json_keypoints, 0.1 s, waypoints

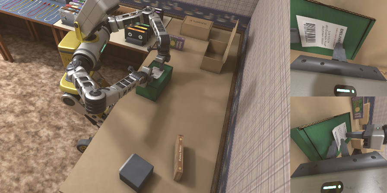R 405 -28 143, 26 79 -56, 17 53 83, 14. L 457 68 125, 3 -1 -100, 31 95 0, 0. Base. Camera 512 -953 1009, -9 65 -75, 98 19 4
{"right": {"points": [374.5, -122.3, 210.4, 402.6, -36.8, 129.3, 408.3, -18.6, 157.6]}, "left": {"points": [454.2, 69.7, 245.0, 460.3, 78.0, 125.1, 454.2, 59.0, 125.1]}, "base": [0.0, 0.0, 0.000]}

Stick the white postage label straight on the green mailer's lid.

{"right": {"points": [356.4, -186.8, 200.5, 384.6, -101.4, 119.3, 390.3, -83.2, 147.6]}, "left": {"points": [453.9, 69.7, 239.6, 459.6, 77.9, 119.6, 453.3, 59.0, 119.7]}, "base": [0.0, 0.1, 0.000]}
